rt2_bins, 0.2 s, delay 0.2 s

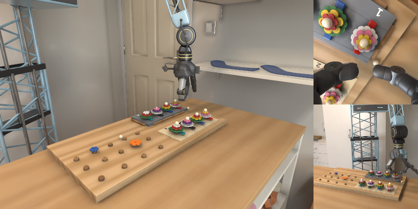R 735 168 83, 0 0 -100, 2 100 0, 21, tips 0 -23 158, 30 123 159, 0 21 160, -30 125 157. Camera 895 -757 373, -28 90 -32, 95 30 -1

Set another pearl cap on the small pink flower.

0 131 132 126 128 128 156 219 128 128 128 128 128 128 128 128 128 128 128 128
